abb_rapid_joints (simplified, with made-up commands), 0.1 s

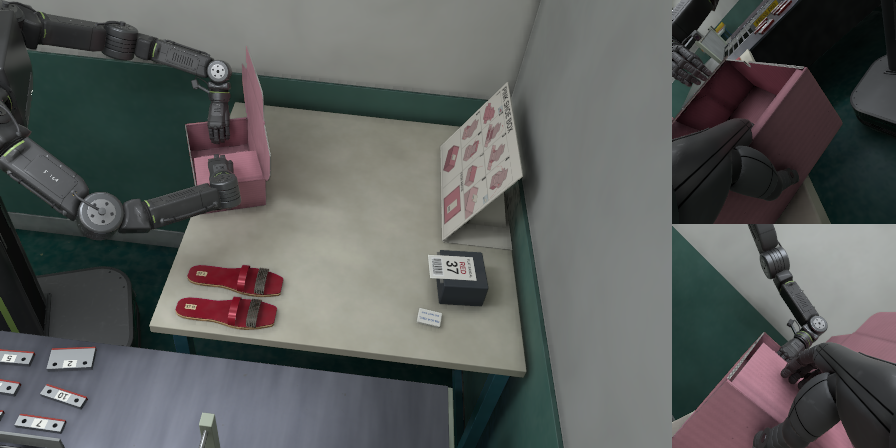R joints 46 34 -48 65 120 -71 -86, 547 -126 905, 1 50 -87, 1 87 50, 62, tips 13 2 104, 17 76 105, 3 78 105, -10 77 102, -23 76 91. L joints 64 22 -75 46 103 -75 -91, 576 139 836, 2 8 -100, 27 96 8, 2, tips 16 -38 103, 16 -54 104, 4 -51 103, -10 -48 102, -23 -50 91. Torso joints 759. Base. Camera 477 -1431 2045, 22 67 -71, 97 -25 6
T_ROB_R: MoveAbsJ [46.0,34.4,-47.9,64.9,119.9,-70.8,-86.2], v10, fine, tool0;
T_ROB_R: g_MoveTo 62.2;
T_ROB_R: Set_thumb [12.7,2.1,104.5];
T_ROB_R: Set_index [17.3,76.2,105.0];
T_ROB_R: Set_middle [3.4,77.8,105.5];
T_ROB_R: Set_ring [-10.2,76.9,102.0];
T_ROB_R: Set_little [-22.9,75.7,91.4];
T_ROB_L: MoveAbsJ [64.4,22.2,-75.5,45.8,103.2,-74.6,-91.2], v10, fine, tool0;
T_ROB_L: g_MoveTo 2.2;
T_ROB_L: Set_thumb [15.8,-37.7,102.9];
T_ROB_L: Set_index [16.4,-53.7,104.4];
T_ROB_L: Set_middle [3.6,-51.3,103.3];
T_ROB_L: Set_ring [-9.8,-48.1,101.6];
T_ROB_L: Set_little [-22.7,-50.2,91.0];
Set_torso [758.9];
Set_base [0.0,0.0,0.0];

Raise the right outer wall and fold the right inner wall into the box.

T_ROB_R: MoveAbsJ [49.4,34.6,-52.5,67.7,113.1,-68.7,-79.7], v200, fine, tool0;
T_ROB_R: g_MoveTo 61.7;
T_ROB_R: Set_thumb [12.5,2.7,104.4];
T_ROB_R: Set_middle [3.2,76.9,105.5];
T_ROB_R: Set_ring [-10.2,77.4,101.9];
T_ROB_R: Set_little [-23.1,78.5,90.2];
T_ROB_L: MoveAbsJ [63.9,21.8,-75.6,44.6,103.1,-74.5,-92.4], v50, fine, tool0;
T_ROB_L: g_MoveTo 0.0;
T_ROB_L: Set_thumb [14.8,-71.7,78.9];
T_ROB_L: Set_index [16.7,-28.2,92.9];
T_ROB_L: Set_middle [4.0,-44.4,100.3];
T_ROB_L: Set_ring [-9.7,-47.0,101.3];
T_ROB_L: Set_little [-23.4,-50.5,91.7];
Set_base [0.0,-0.1,0.0];
